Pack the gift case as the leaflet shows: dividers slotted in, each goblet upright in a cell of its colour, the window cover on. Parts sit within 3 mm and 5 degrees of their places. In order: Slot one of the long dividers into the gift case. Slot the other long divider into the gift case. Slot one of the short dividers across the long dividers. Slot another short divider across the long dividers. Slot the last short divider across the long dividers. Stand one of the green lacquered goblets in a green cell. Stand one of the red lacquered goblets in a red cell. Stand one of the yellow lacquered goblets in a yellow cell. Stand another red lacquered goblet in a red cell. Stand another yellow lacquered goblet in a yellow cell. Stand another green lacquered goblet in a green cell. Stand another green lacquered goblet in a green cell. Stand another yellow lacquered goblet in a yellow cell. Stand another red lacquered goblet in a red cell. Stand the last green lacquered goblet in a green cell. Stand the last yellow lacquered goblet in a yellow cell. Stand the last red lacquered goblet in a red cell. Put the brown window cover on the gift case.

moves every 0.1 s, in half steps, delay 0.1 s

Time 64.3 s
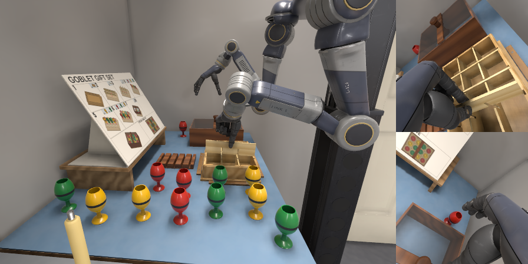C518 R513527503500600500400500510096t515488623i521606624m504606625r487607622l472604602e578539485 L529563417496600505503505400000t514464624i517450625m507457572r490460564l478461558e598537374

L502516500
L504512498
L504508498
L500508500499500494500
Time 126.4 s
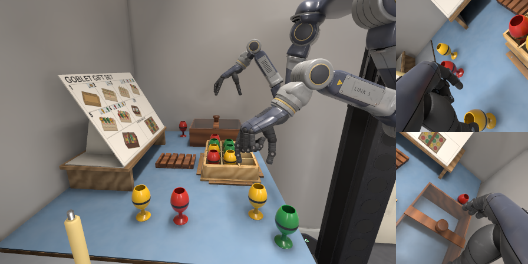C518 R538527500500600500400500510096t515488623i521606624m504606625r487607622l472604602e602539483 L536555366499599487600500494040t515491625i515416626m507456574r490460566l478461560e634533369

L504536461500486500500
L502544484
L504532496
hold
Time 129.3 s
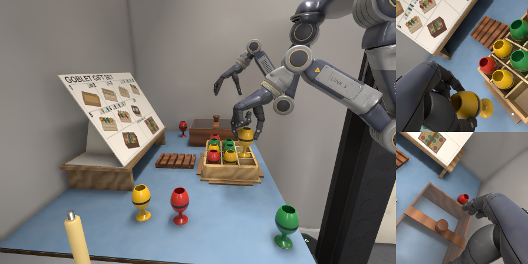C518 R538528500500600500400500510096t515488623i521606624m504606625r487607622l472604602e602539483 L535546395495599486595500468026t515483624i515428625m507456565r490459557l478459552e622537366

L499484605500530500500
L496486603502530500500
L496488603502530500500r500499499l500499499
L498490603502530500500
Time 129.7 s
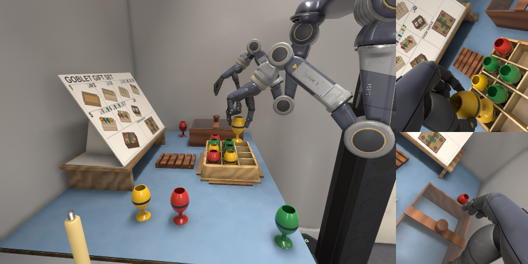C518 R538528500500600500400500510096t515488623i521606624m504606625r487607622l472604602e602539483 L534543418492599488585500448026t515483624i515428625m507455563r490458556l478459551e606540368

L498496601500528500500
L498504599500528500500
L499516587502526500500
L499526572502522500500
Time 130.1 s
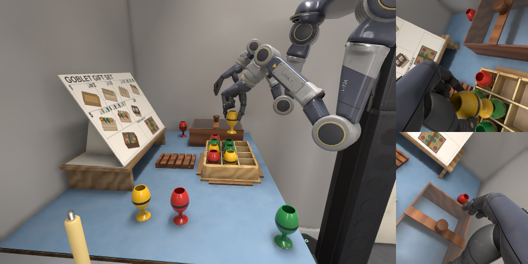C518 R538528500500600500400500510096t515488623i521606624m504606625r487607622l472604602e603539483 L533543440490599489572499431026t515483624i515428625m507455563r490457556l478458551e590539375

L499538554502516500500
L500546538502512500500
L502548522
L501544510502504502500
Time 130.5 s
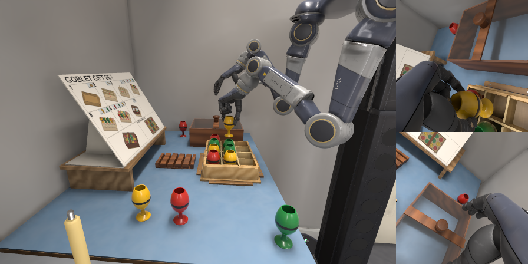C518 R538528500500600500400500510096t515488623i521606624m504606625r487607622l472604602e603539483 L532552452489599490564499423026t515483624i515428625m507455563r490457556l478458551e587539378

L502528502
L502510498
hold
hold
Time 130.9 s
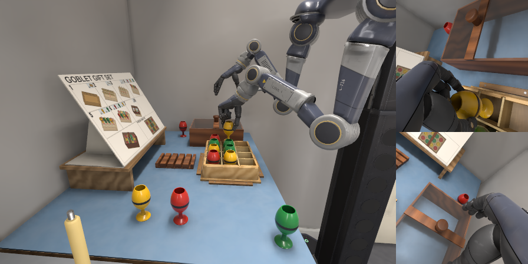C518 R538528500500600500400500510096t515488623i521606624m504606625r487607622l472604602e603539483 L532557453489599491563500422026t515483624i515428625m507455563r490457556l478458551e590539376

L500520500t500490499i501511498m500500499r500499500
L498544502498500500500t500491499i501509499
L498558500t500493499i501507499
L500558500500500500500t500493499m500500501r500500501l501501501
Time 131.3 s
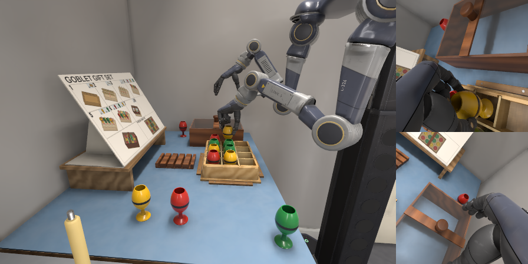C518 R538528500500600500400500510096t515488623i521606624m504606625r487607622l472604602e603539483 L532563453489599490563499422027t515483624i515428626m507455562r490457556l478458551e591539375

L502546498t500494500i500506499m500500502r500501502
L502528498m500500503l501501502
L502514498t501495499i500505499r500501502
Lm500501502l500500502
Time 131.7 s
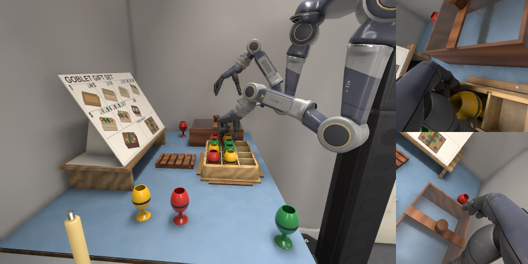C518 R538527500500600500400500510096t515488623i521606624m504606625r487607622l472604602e603539483 L531572453489599490563499422027t514484625i515428625m507455565r490458558l479459552e594540374

Lr500500501
Lt501495500m500500501r500500501
Lt501496500i501504500
Lt500499500i500501500
L502498500t500501500i500499500m500500499r500500499
L502496500t500502500i500498500
L502492500t500503500i500497500
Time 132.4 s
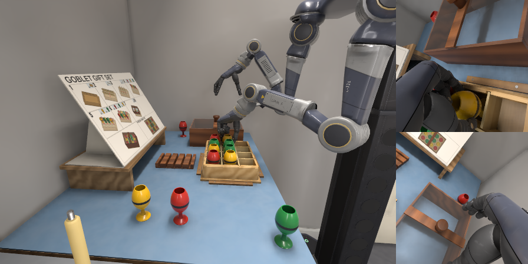C518 R538528500500600500400500510096t515488623i521606624m504606625r487607622l472604602e603539483 L532572453489599490563499422028t515484624i515426626m507456566r490458559l478459554e594540374

L502474498t500504500i500496500
L502454498t500507500i500490500m500501504r500501503l500500502
L500438496500498500500t500504500i500492500m500500506r500502503
L497432488m500500506r500502504
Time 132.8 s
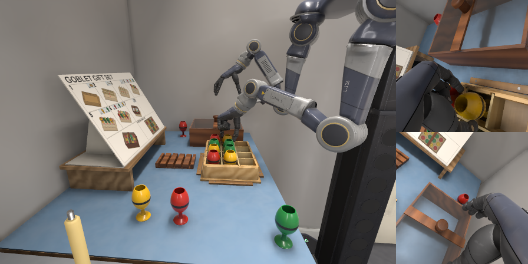C518 R538528500500600500400500510096t515488623i521606624m504606625r487607622l472604602e603539483 L532567453489599490563499422036t515489624i515420626m507456567r490459559l478459554e593540374

L487448467500492500500m499500504r500501503l500500502
L476470446500488500500
L468486425500482500500m500500502r500500502
L461494409500480500500r500499502l501502502
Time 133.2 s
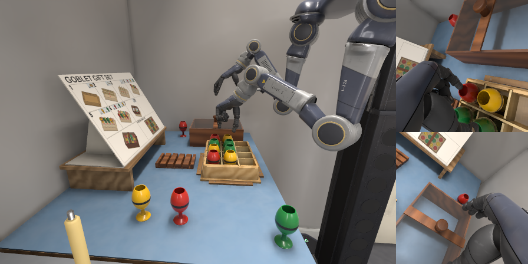C518 R538528501500600500400500510096t515488623i521606624m504606625r487607622l472604602e603539483 L529556446489599490567499426040t515491624i515416626m506457573r490460564l478459557e591539375

L458498404500478500500l501502502
L458498402500478500500l500501501
L458498402500478500500l500500501
L458498404500478500500
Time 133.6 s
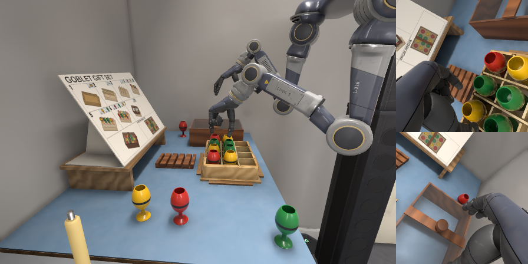C518 R538527500500600500400500510096t515488623i521606624m504606625r487607622l472604602e603539483 L519556426491599489578500438040t515491624i515416626m506456574r490460566l479461559e597540372

L458498404498476500500
L458498404498476500500
L458498404500478502500
L458498404500478502500
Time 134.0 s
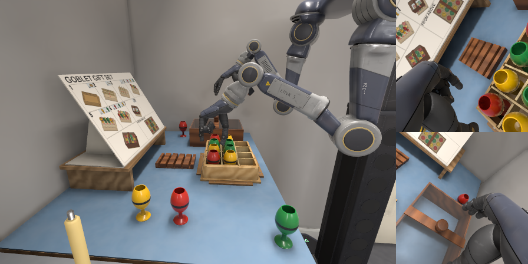C518 R538527500500600500400500510096t515488623i521606624m504606625r487607622l472604602e603539483 L510555405494599487588499452040t515491624i515416626m506456574r490460566l479461560e598540372

L458496404500478500500
L458496404500478500500
L458498404500478500500
L458498406500478500500
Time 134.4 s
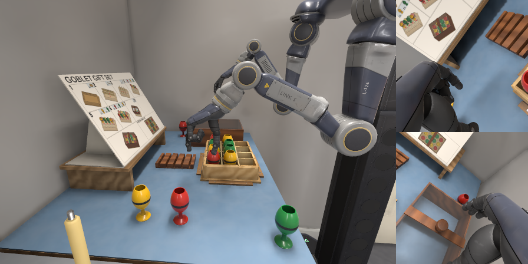C518 R538527500500600500400500510096t515488623i521606624m504606625r487607622l472604602e603539483 L501555384496599487595500468040t515491624i515416626m506456574r490460566l479461560e594540372

L458496406498478502500
L461498407498478502500
L468508423500482500500
L476522446500488500500
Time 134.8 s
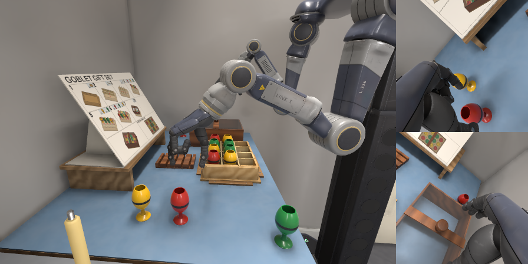C518 R538527500500600500400500510096t515488623i521606624m504606625r487607622l472604602e603539483 L491555363498599486599500484040t515491624i515416626m506456574r490460566l479461560e586539371

L489536471498492502500
L497542488
L502528498
L504510500500500500500
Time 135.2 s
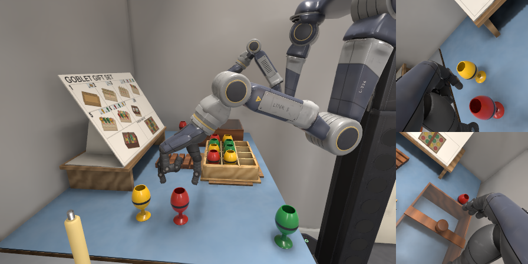C518 R538527500500600500400500510096t515488623i521606624m504606625r487607622l472604602e603539483 L488562355498599486600500490040t515491624i515416626m506456574r490460566l479461560e585538371

L502500502
hold
hold
hold
hold
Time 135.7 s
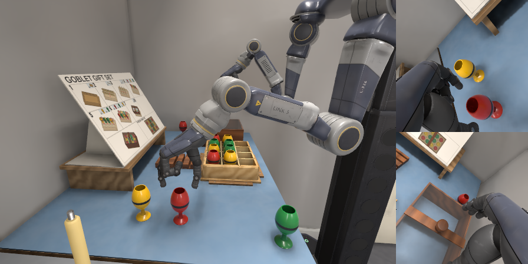C518 R538527500500600500400500510096t515488623i521606624m504606625r487607622l472604602e603539483 L488563356499599486600500490040t515491624i515416626m506456574r490460566l479461560e585538371

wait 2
L504522502t500495500i500504500
L504544504
L502548502i500505500
L502542500t500496500i500505500
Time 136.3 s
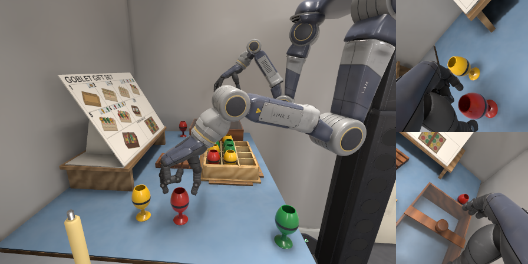C518 R538527500500600500400500510096t515488623i521606624m504606625r487607622l472604602e603539483 L488569356499599486600500490034t515487624i515419626m506456574r490460566l479461560e587539371

L502524500i500505500
L502506500t500496500i500506500
Lt500496500i500506500
Lt500496500i500506500
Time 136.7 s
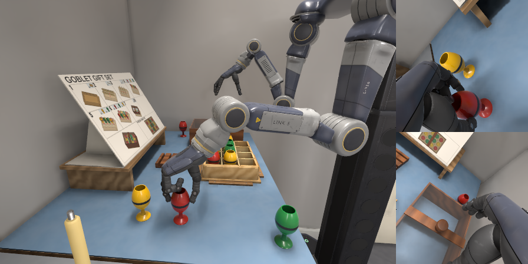C518 R538527500500600500400500510096t515488623i521606624m504606625r487607622l472604602e603539483 L488574356499599486600500490028t514483624i515425626m506456574r490460566l479461560e589539371

Lt501498500i501503499
L502496500t501494499i501507498m500500498r500500499l500500499
L504474504500502500500t501489499i501511498m500500497r500500497l501500497
L509448507500504500500t501488498i501511498m500500497
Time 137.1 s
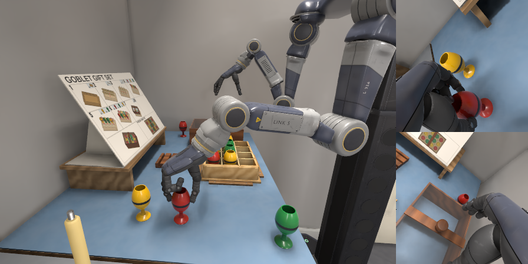C518 R538527500500600500400500510096t515488623i521606624m504606625r487607622l472604602e603539483 L488573356499599486600500490026t515483624i515427625m507456573r490460565l479461559e589539371

L520436518500508500500t500487498i501511498m500500497r500500497l501500497
L533438529500512500500i501512498m500500497r500500497
L547450544500518500500m500500497l500500498
L558462552502522500500t501488498m500500497r500500497l500500498
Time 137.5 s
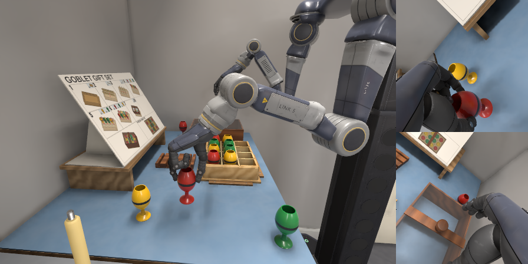C518 R538527500500600500400500510096t515488623i521606624m504606625r487607622l472604602e603539483 L493560361497599486599500483025t514482624i515427625m507456569r491460561l479461556e589539371

L568470559502526500500
L573476567500530498500m500500497r499499497l500499498
L575480571500532498500
L575480569500530500500m500500497l500499498
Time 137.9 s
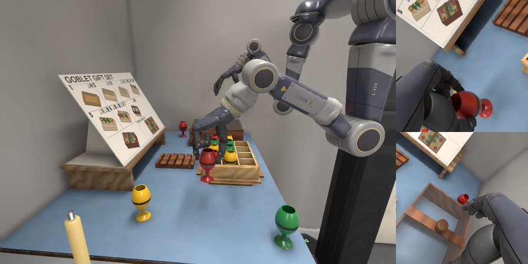C518 R538527500500600500400500510096t515488623i521606624m504606625r487607622l472604602e603539483 L508554375495599487593500463025t515482624i514427625m507456566r490459558l479460553e599540372

L575480569500530500500
L575480569500530498500m500499498r500499499l500499499
L575480569502530498500
L573480567502530500500
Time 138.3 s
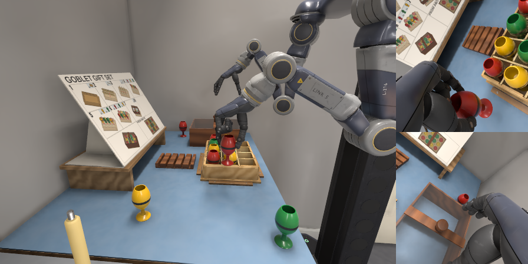C518 R538527500500600500400500510096t515488623i521606624m504606625r487607622l472604602e603539483 L524550390492599488582500443026t515482624i514427625m507456563r490458557l478459551e611540371

L569486563500528500500r500499499
L564496558500526498500
L553514547502522498500
L540528536502516500500
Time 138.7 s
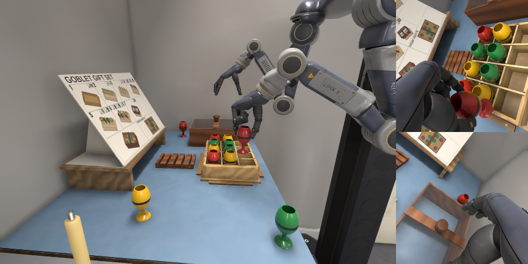C518 R538527500500600500400500510096t515488623i521606624m504606625r487607622l472604602e602539483 L538548404490599490568500427026t515482624i514427625m507455563r490458556l478458551e620538369

L526540523500510500500
L513544511500506500500
L506530503
hold
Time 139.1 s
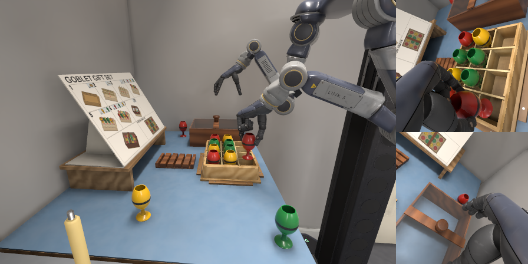C518 R538527500500600500400500510096t515488623i521606624m504606625r487607622l472604602e602539483 L542557408490599491563500423026t515482624i514427625m507455563r490458556l478458551e628535366

hold
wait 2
L500520500t501490499i502511498r500499500
L498544500498500500500t500492499i501509498
L500558500t500493499i501508499
